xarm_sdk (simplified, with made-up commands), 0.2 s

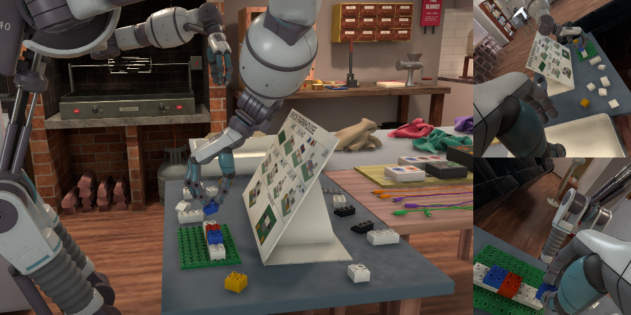R 330 -246 877, -3 0 -100, -94 35 2, 15, tips 23 40 153, 33 73 154, 9 78 155. L 581 297 1107, 0 0 -100, -1 100 0, 46, tips 21 -25 153, 33 -91 155, 9 -91 154. Base. Camera -4 -1130 1224, 40 88 -26, 91 -42 -2
right.set_servo_cartesian([330.3, -246.5, 876.9, 178.6, -0.3, -110.2])
right.set_gripper_position(107)
right.move_thumb(23.2, 40.1, 153.0)
right.move_index(33.2, 72.9, 154.3)
right.move_middle(8.9, 77.9, 155.2)
left.set_servo_cartesian([581.4, 297.2, 1107.0, 179.8, 0.1, -179.4])
left.set_gripper_position(330)
left.move_thumb(21.5, -24.6, 152.9)
left.move_index(33.4, -91.2, 154.7)
left.move_middle(9.2, -91.2, 154.0)
base.move(0.0, 0.0, 0.0)

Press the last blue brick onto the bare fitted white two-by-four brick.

right.set_servo_cartesian([341.8, -222.0, 876.0, 175.5, -1.1, -124.2])
right.set_gripper_position(78)
right.move_thumb(22.5, 42.6, 152.1)
right.move_index(33.4, 72.2, 153.6)
right.move_middle(8.8, 75.0, 154.1)
left.set_servo_cartesian([581.3, 297.0, 1106.5, 179.7, 0.1, -179.4])
left.set_gripper_position(329)
left.move_thumb(21.7, -24.7, 153.0)
left.move_middle(9.3, -91.0, 154.0)
